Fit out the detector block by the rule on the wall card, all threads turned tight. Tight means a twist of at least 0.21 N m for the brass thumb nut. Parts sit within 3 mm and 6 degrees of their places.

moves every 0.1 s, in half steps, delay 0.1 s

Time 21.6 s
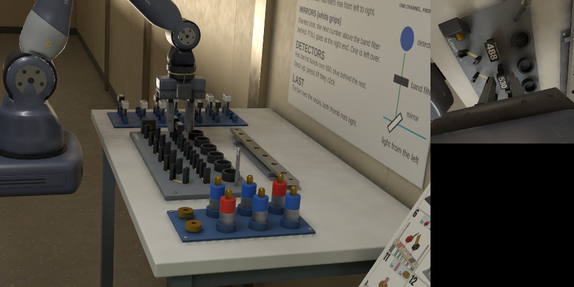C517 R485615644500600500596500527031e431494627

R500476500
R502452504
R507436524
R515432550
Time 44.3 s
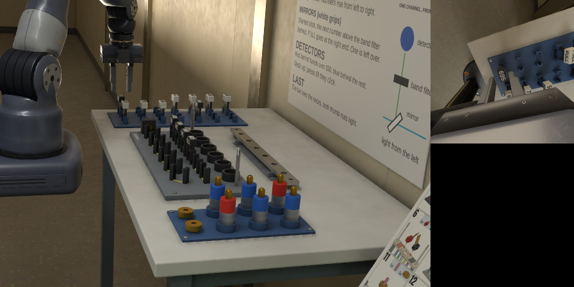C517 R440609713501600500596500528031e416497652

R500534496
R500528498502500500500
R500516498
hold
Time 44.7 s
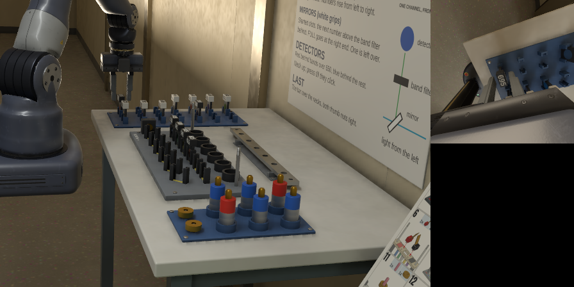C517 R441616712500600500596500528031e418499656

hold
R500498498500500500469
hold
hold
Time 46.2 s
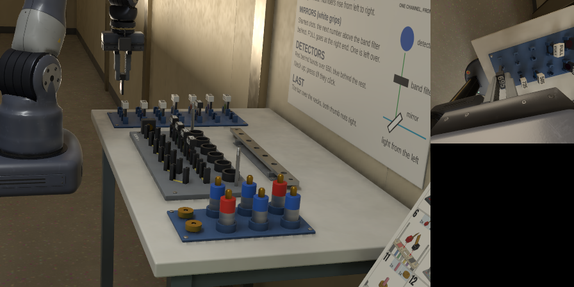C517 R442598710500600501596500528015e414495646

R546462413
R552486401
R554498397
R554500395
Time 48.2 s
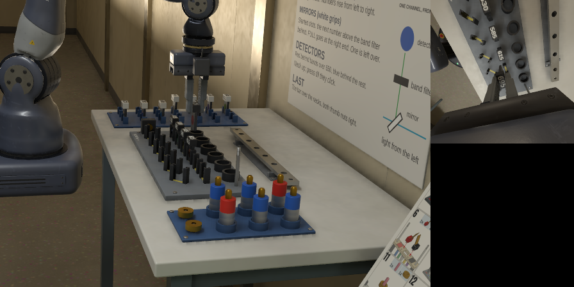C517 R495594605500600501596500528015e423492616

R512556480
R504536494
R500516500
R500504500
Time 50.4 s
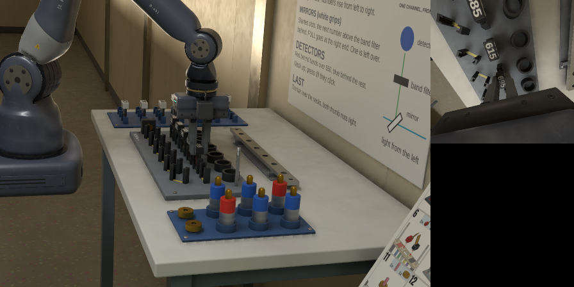C517 R498615601500600500596500528015e439497612

R498502502500500500516
hold
R498500500
hold
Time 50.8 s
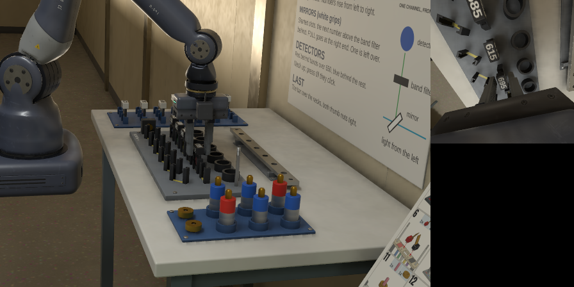C517 R497615601500600500596500528031e439497612

hold
hold
R500476500
R500452504
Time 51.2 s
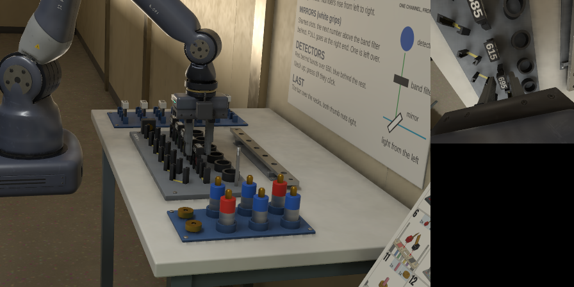C517 R497615601500600500596500528031e439497612

R499434526
R499432552
R498454580
R496484600
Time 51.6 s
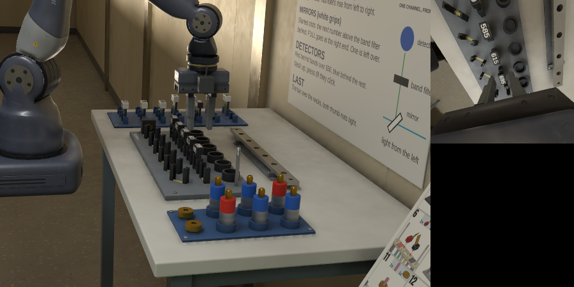C517 R497601609501600500596499528031e430494615

R496498610
R496500610
R497500612
R496500610
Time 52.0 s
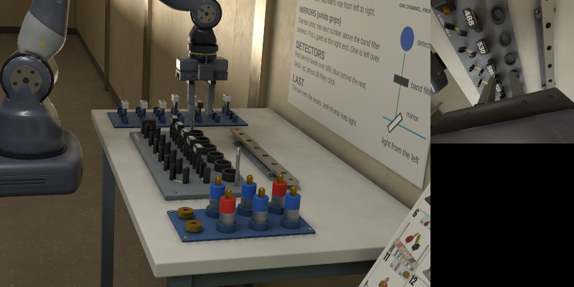C517 R497601633500600499596500528031e428493622

R498500610
R498502610
R496502610
R496500610
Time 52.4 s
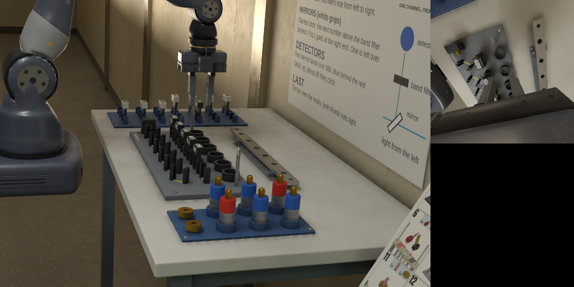C517 R496601657500600499596500528031e431495629

R496500610
R496500610
R496500610
R498500608
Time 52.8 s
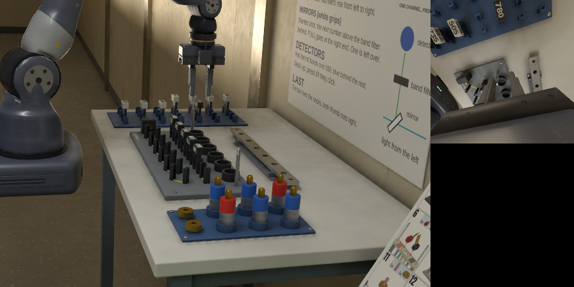C517 R496601681500600499596500528031e435498639

R498500608
R496504606
R496522584504500500500
R497538558
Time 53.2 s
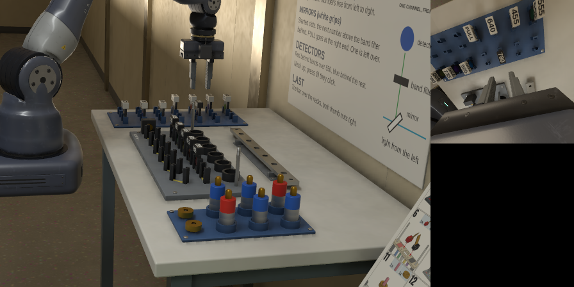C517 R495602704500600499596500528031e440504652

R499538530
R498528510
R498514500
hold
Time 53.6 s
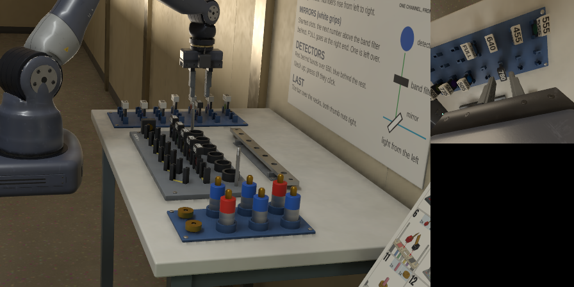C517 R495609710500600500596500528031e443509658

R500498496
hold
hold
hold
hold
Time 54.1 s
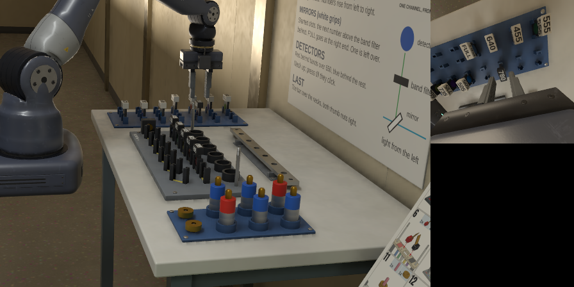C517 R495609710500600500596500528031e443509658

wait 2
R500512496
R500528496498498500500
R500534498
R498530498
R498516498
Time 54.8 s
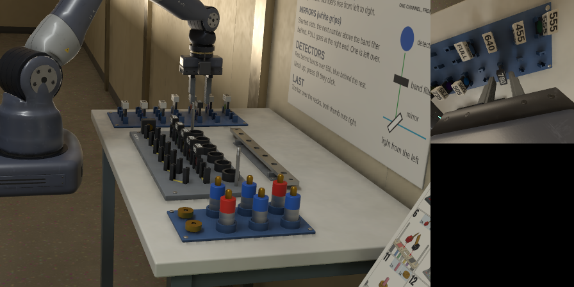C517 R495614710500600499596500528031e444511660

hold
hold
R500498496502500500469
hold
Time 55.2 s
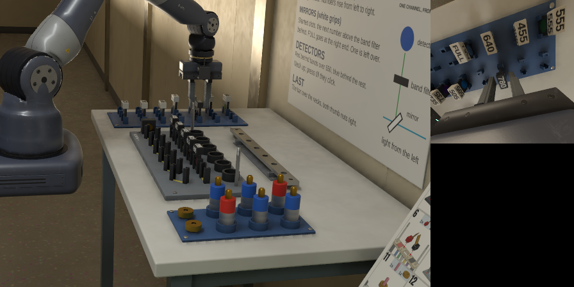C517 R495617710500600499596500528031e445512661

hold
hold
hold
hold
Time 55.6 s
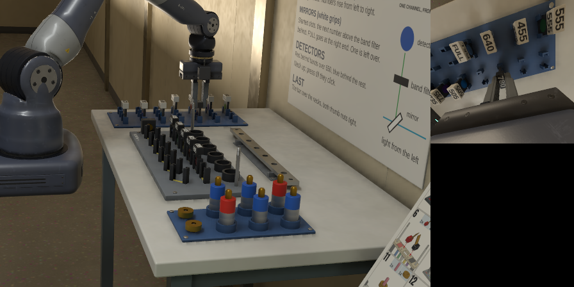C517 R495617710500600500596500528015e445512660

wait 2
R500474498
R500448498
R498418494
R500402486
R501404456
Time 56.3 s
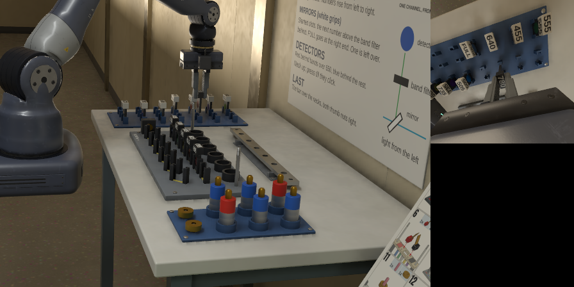C517 R495607710500600500596500528015e442508657

R504430426
R506458400
R505484388498500500500
R505496386
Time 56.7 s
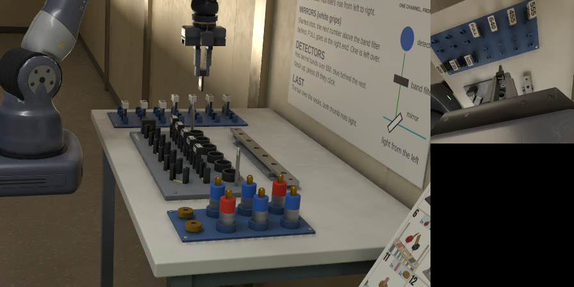C517 R496591695500600501596500529015e436500646

R505498386
R505498386
R505500386
R507500386
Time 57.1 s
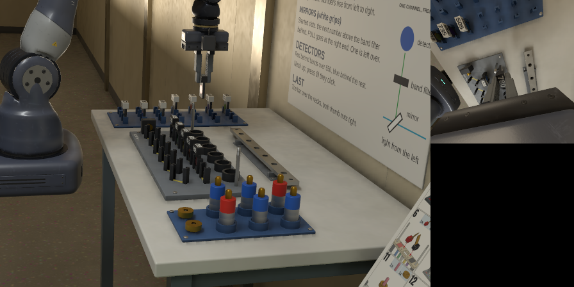C517 R497591671500600500596500528015e431496634

R507498386
R505498386
R505500384
R505500386
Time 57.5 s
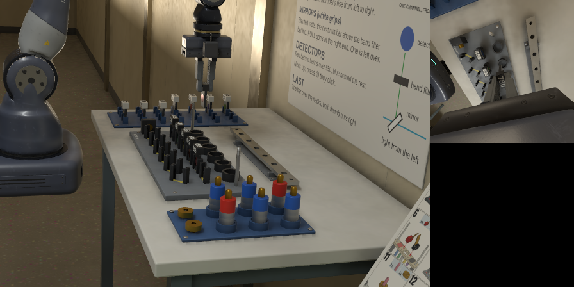C517 R499591647500600501596500528015e427493625

R505500386498502500500
R507498386
R507498386
R505498388
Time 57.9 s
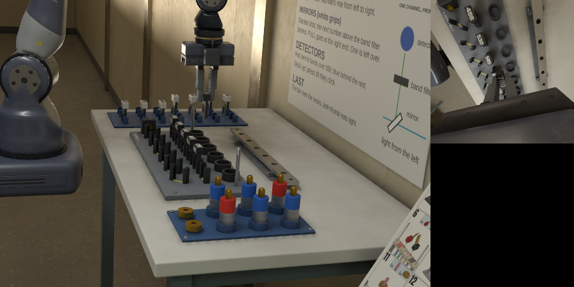C517 R500591622500600501596500528015e426493619

R505500388
R507510388
R508524396
R506544426
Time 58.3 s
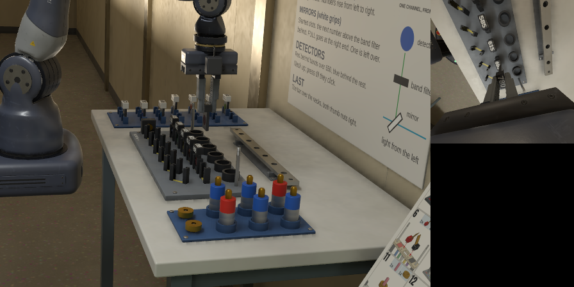C517 R501592598500600501596500528015e428493613

R503560456
R502554480
R500534494
R500516500
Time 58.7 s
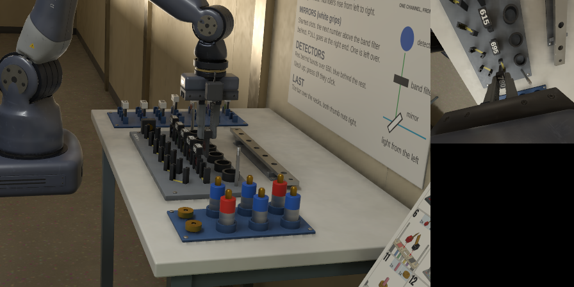C517 R502602586500600500596500528015e435496608

R500504500
hold
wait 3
R498500502
hold
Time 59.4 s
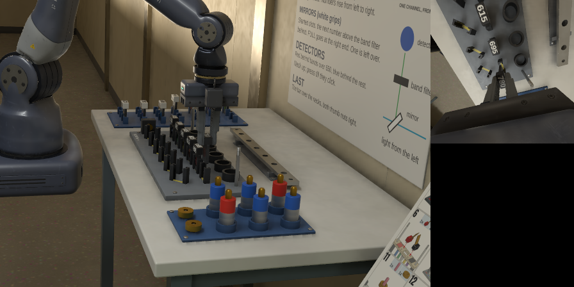C517 R502605586500600500596500528015e437497607

hold
hold
R500502502
R500506502
R500508502
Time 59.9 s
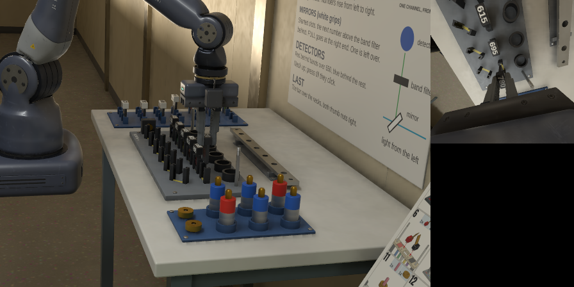C517 R502605587500600500596500528015e437497607

R500508500
R500510500
R498516500
R498528500
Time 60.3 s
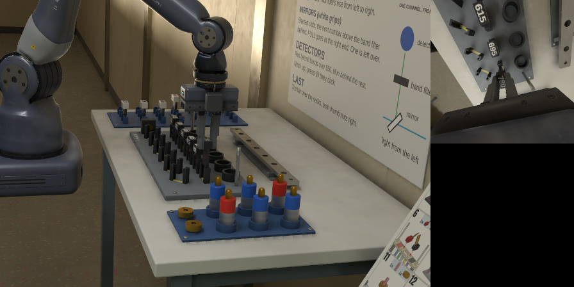C517 R502607587500600500596500528015e438498607

R498538502
R498532502
R498522502
hold
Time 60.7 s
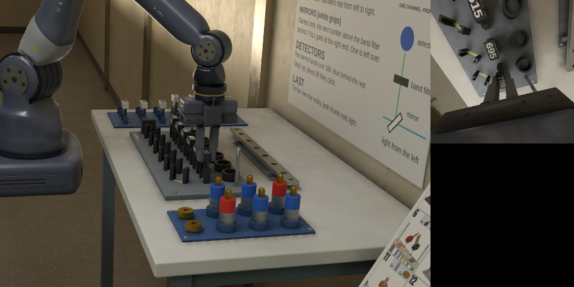C517 R502614587500600500596500528015e442499606

hold
R498500502
hold
R498500502500500502516
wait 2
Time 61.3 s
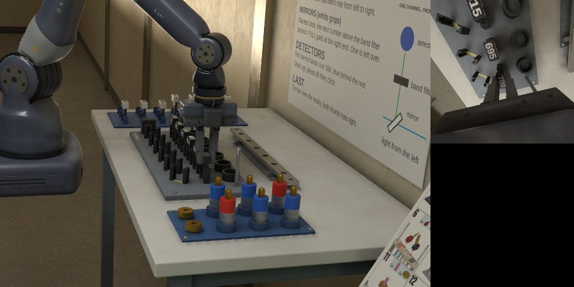C517 R502615587500600500596500527016e443500606

hold
hold
hold
R500476500
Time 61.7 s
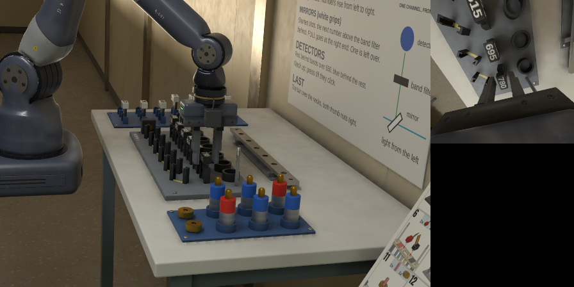C517 R502615587500600500596501528031e443500606

R498454504
R493436524
R485430550
R478454579
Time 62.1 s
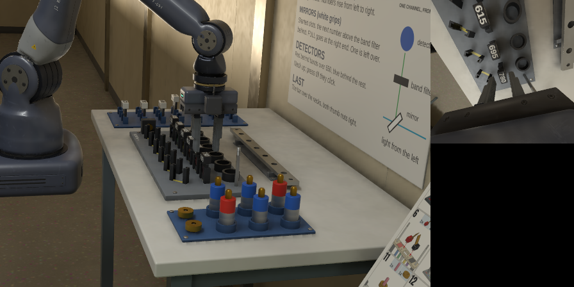C517 R501607589500600500596500527031e437497608

R472484599
R470498607502500500500
R470500605
R470500605
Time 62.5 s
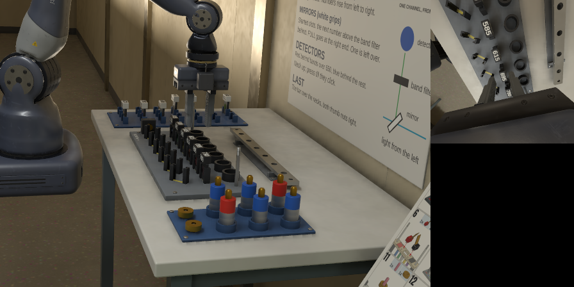C517 R496601609500600499596500528031e428493616

R470500607
R470500605
R470500607
R470500607
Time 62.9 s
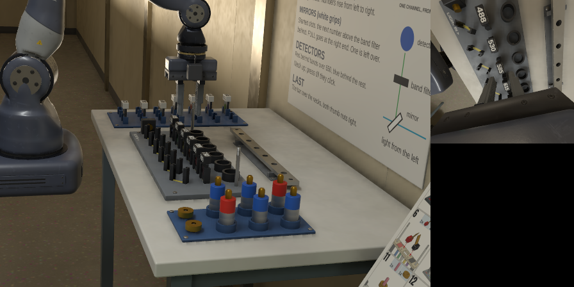C517 R490601631500600499596500528031e423492621

R470500607
R470500607
R470500605
R470500605
